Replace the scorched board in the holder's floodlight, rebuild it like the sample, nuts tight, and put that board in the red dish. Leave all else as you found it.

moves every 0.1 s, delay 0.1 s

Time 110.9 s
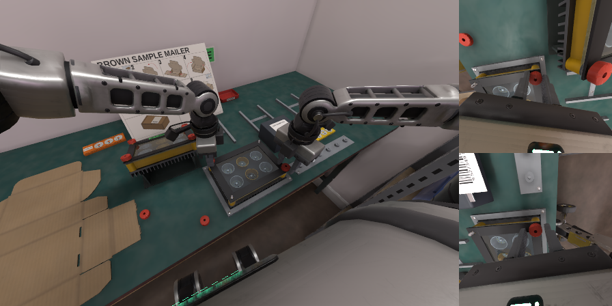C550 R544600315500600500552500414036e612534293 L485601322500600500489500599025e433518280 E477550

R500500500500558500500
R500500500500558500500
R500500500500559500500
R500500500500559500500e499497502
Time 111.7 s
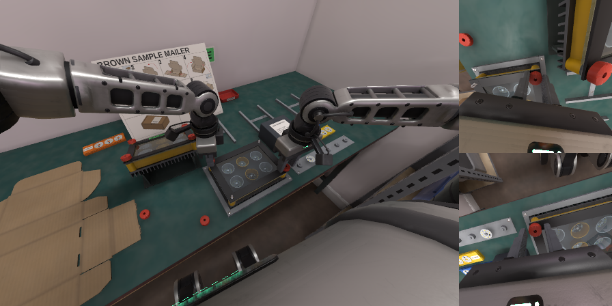C550 R544601316499600500407499464036e612534293 L485601322500600500489500599025e433518280 E477550

R500500500500558500500
R500500500500559500500
R500500500500559500500
R500500500500559500500
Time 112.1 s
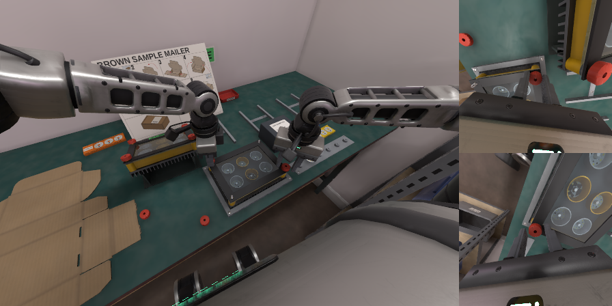C550 R544601316500600501408499538036e612534293 L485601322500600500489500599025e433518280 E477550

R500500500500555500500
R500500500499535500500
R500500500499509500484
R500500500500477500500
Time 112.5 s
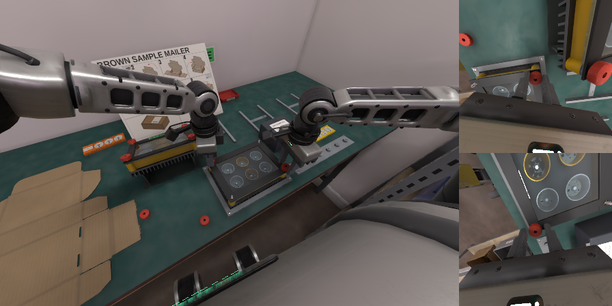C550 R544601316500600500467500594036e612535293 L485601322500600500489500599025e433518280 E477550

R500500500500453500500e501496501
R500500500500443500500
R500500500500442500500
R500500500500441500495
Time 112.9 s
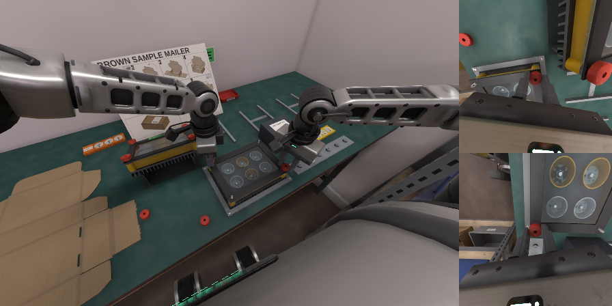C550 R544601316500600500423500563024e612534294 L485601322500600500489500599025e433518280 E477550

R500499500500441500500
R500500500500441500500
R500500500500441500500
R500500500500441501500
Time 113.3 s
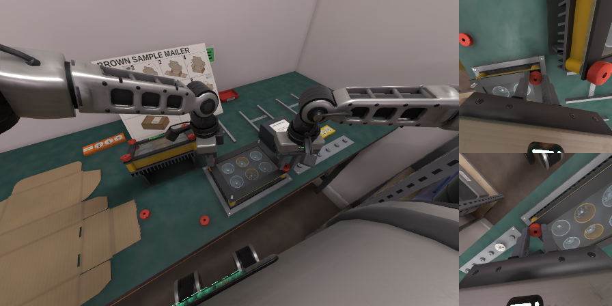C550 R544601316500600500400500492024e612534294 L485601322500600500489500599025e433518280 E477550

R500500500500442501500
R500500500500442500500
R500500500500441500500
R500500500500441500500
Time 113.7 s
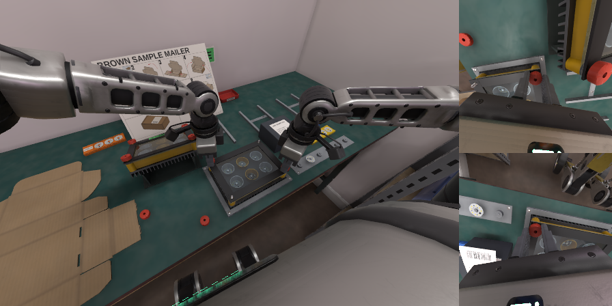C550 R544601316500600500451500413024e612535293 L485601322500600500489500599025e433518280 E477550

R500499500500441500500e500496502
R500499500500441500500
R499500500500441500500
R500501500500442500500
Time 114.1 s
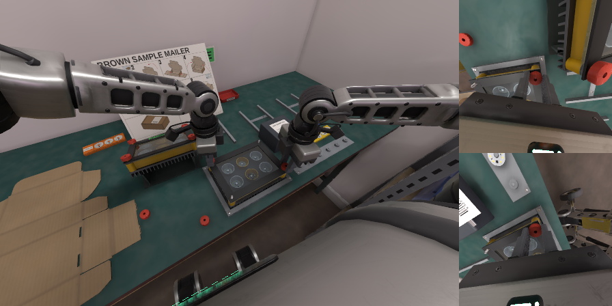C550 R544600316500600500536500407024e612534294 L485601322500600500489500599025e433518280 E477550

R500500500500441500500
R500499500499441500500
R500500500499441500500
R500500500500442500500
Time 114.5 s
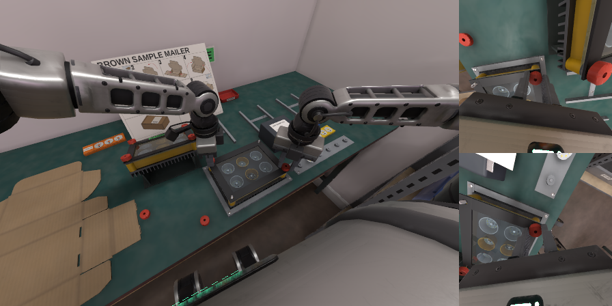C550 R544600316500600500594500467024e612534294 L485601322500600500489500599025e433518280 E477550

R500500500500442500500
R500500500500441500500
R500500500500445500500
R500499500500465500500
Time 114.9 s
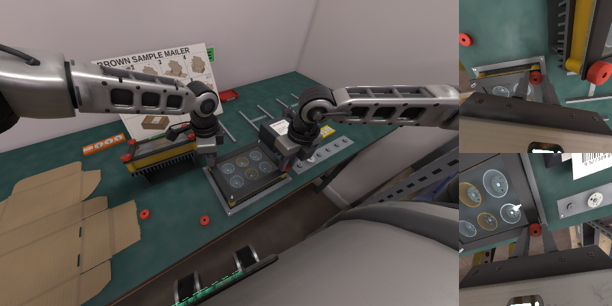C550 R544600316500600500591500541024e612534294 L485601322500600500489500599025e433518280 E477550

R500498500500487500500
R500498500
hold
hold
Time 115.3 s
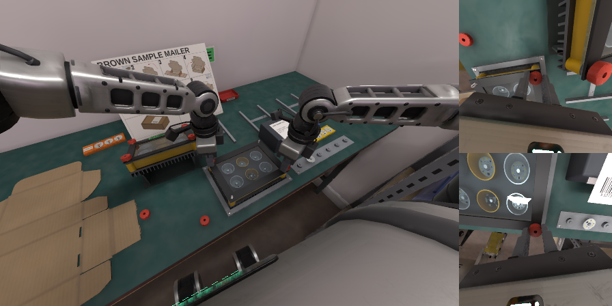C550 R544600316500600500566500575024e612534294 L485601322500600500489500599025e433518280 E477550

hold
R500501500
R500502500500504500511
R500502500500524500500e501497501
R500501500500546500500
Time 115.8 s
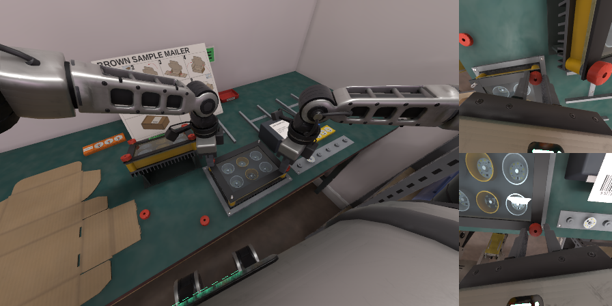C550 R544600315500600500571500570035e612534294 L485601322500600500489500599025e433518280 E477550

R500500500500557500500
R500500499500559500500
R500500500500559500500
R500500500500559500500
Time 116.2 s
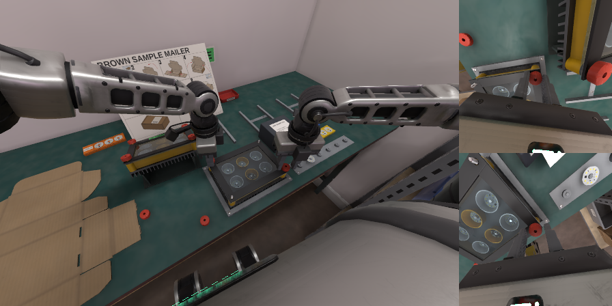C550 R544600315500600500600500495035e612534294 L485601322500600500489500599025e433518280 E477550

R500500500500559500500
R500500500500558500500
R500500500500558500500
R500500500500559500500
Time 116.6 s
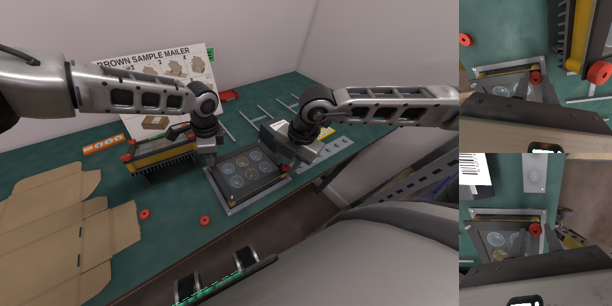C550 R544601315500600500561500421035e612534294 L485601322500600500489500599025e433518280 E477550

R500500500500559500500e500498501
R500500500500559500500
R500499500501559500500
R500500500500559500500
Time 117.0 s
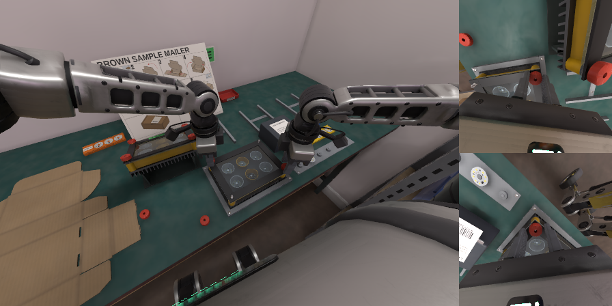C550 R544600315500600500478500402035e612534293 L485601322500600500489500599025e433518280 E477550

R500500500500559500500
R500500500500558500500
R500500500500558500500
R500500500500559500500
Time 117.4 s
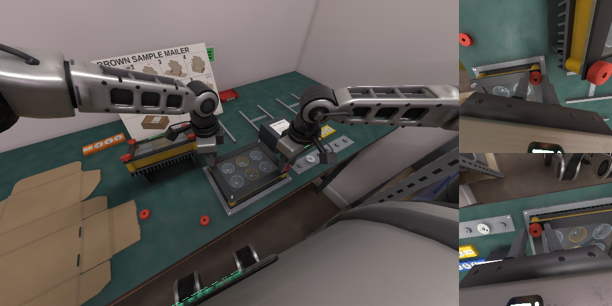C550 R544600315500600500411500454035e612534293 L485601322500600500489500599025e433518280 E477550

R500500500500559500500
R500500500500559500500e499497502
R500500500500559500500
R500500501500559500500
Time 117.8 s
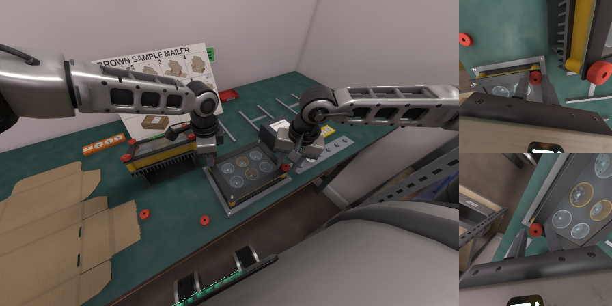C550 R544600315500600500408500539035e612534293 L485601322500600500489500599025e433518280 E477550

R500501500500559500500
R500500500500555500500
R500500500500534500500
R500500500500508500484
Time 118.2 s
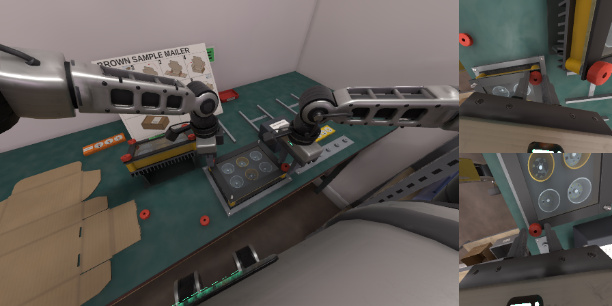C550 R544600316500600501464499593035e612534293 L485601322500600500489500599025e433518280 E477550

R500500500500478500500
R500500500500454500500
R500500500500443500500
R500500500500441500500
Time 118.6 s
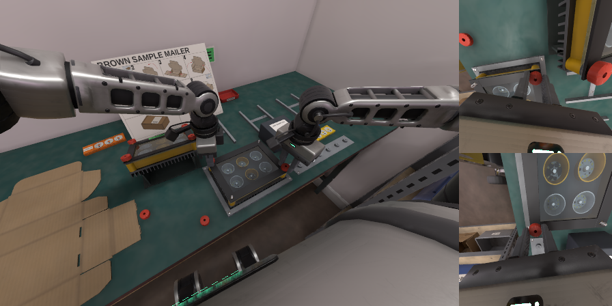C550 R544601316500600501430500571024e612535293 L485601322500600500489500599025e433518280 E477550

R500500500500441500500
R500500500500441500500
R500499500500441500500
R500499500500442500500e500496502
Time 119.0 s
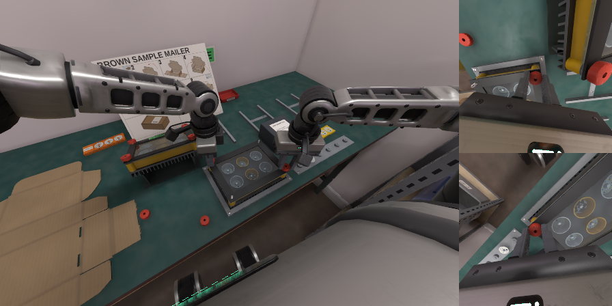C550 R544600316500600500400500492025e612535293 L485601322500600500489500599025e433518280 E477550

R500500500500442500500
R500500500500441500500
R500500499500441500500
R500500500500441500500
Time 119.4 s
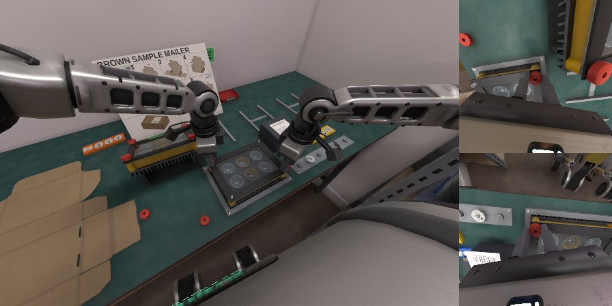C550 R544600315500600500442500419025e612534293 L485601322500600500489500599025e433518280 E477550

R500500500500441500500
R500500500500441500500
R500500500500441500500
R500500500500441500500
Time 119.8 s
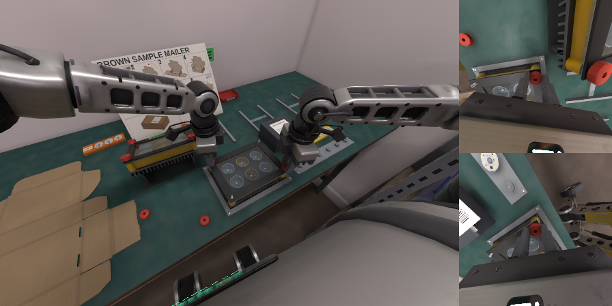C550 R544600315500600500525500403025e612534293 L485601322500600500489500599025e433518280 E477550

R500500500500442500500
R500500500500442500500
R500500500500441500500e499497502
R500500500500441500500
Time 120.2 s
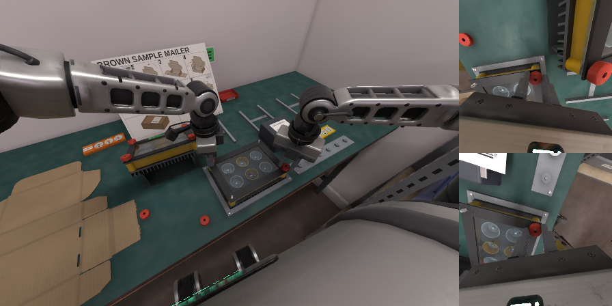C550 R544600315500600500590500457025e612534293 L485601322500600500489500599025e433518280 E477550

R500499500500441500500
R500500500500441500500
R500500500500441500500
R500500500500446500500
